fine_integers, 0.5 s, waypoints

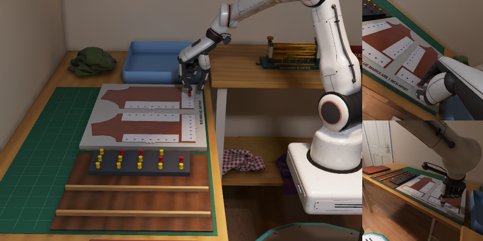R 488 -402 63, -7 0 -100, 100 0 -7, 5, tips 21 47 177, 22 85 178, 9 62 105, -14 57 93, -30 55 84. Base. Camera 547 1293 785, -1 -89 -46, -100 0 1
48764,-40152,6307,-21853,-21848,750,512,2092,4702,17668,2249,8512,17797,902,6177,10505,-1379,5719,9318,-3022,5514,8418,0,0,0

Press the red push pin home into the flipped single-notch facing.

48679,-40092,4779,-21878,-21849,789,664,2098,4642,17671,2167,8828,17833,897,6181,10522,-1383,5715,9285,-3018,5564,8372,16,18,3
